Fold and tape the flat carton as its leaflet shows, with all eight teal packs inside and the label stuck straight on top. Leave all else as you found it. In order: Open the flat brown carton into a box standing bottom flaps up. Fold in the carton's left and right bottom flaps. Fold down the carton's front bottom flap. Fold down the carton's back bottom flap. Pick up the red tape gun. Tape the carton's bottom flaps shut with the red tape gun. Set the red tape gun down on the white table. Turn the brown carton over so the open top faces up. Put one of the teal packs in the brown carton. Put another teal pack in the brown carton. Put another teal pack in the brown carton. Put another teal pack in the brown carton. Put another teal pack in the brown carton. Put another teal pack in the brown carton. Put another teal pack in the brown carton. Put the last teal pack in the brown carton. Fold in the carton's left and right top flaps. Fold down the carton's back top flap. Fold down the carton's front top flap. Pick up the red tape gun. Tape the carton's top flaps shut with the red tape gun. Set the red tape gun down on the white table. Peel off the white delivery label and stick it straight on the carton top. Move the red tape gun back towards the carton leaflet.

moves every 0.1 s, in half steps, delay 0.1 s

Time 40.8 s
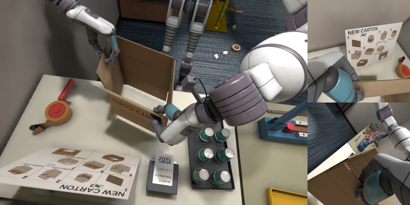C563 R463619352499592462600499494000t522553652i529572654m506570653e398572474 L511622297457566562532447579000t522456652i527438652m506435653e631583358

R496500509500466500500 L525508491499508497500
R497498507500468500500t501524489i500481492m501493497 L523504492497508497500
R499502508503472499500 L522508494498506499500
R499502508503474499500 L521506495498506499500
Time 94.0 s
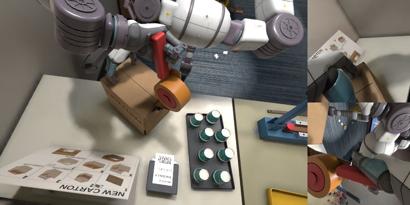C563 R525585316583534455540522589000t583618598i531557598m506555583e435549419 L478638354499600500569500572086t522495654i530388655m506388654e611601361

R453506531
R455514532508502507500
R463514528506500502500i500500492m500502494
R463514524503500499500
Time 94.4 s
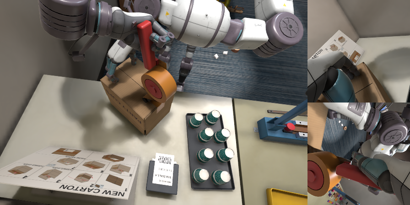C563 R517584323582534454540522589000t583618598i532557596m507555582e428547426 L478638355499600500569501572086t521495654i529388655m506388654e611601361

R463512524501500498500
R462512526500500496500
R462512526500498496500
R473512515m501502494
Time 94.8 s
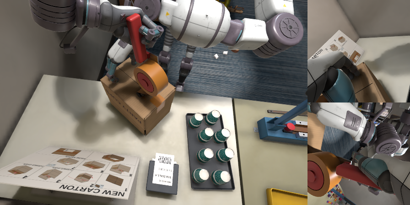C563 R510584330582533454541522588000t583618598i531557596m506554582e421548433 L478638354499600500569501572086t521495654i529388655m506389654e611601361

R486512503501500498500
R497512497501500498500
hold
L501524498
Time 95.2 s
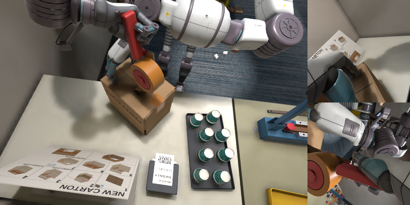C563 R508583331583532454541523589000t583618598i531557596m507554582e419549436 L478638354499600500569501572086t521495654i529388655m506389654e611601361

L513500510
L529468524
L554458549t500502500e543480495
R501512498 L576472570e560486500
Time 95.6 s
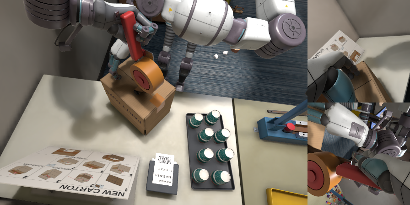C563 R508583331583532454541522589000t583618598i531557596m507554582e419549436 L482634358500600500569500572088t521496654i529387655m506388654e613601361

L590496583
R500514500 L595500580
R482512512496500494500 L600500548
R460512530492500488500e465520544 L604502509e607490516
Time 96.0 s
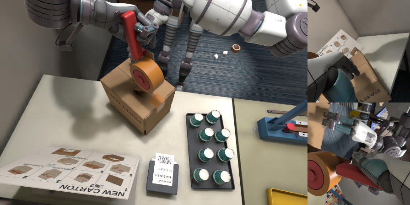C563 R508583331583532454540523589000t583618598i531557595m507554582e419548436 L501632374499600499569502572089t521497654i529387655m506388654e627600362

R446514543489500485500e454526562 L591504476e605482517
R444514549487500484500e456532564 L570502459e588480517
R445516547487500484500e457536565 L556504449
R446518545489500485500e463534563 L550504442
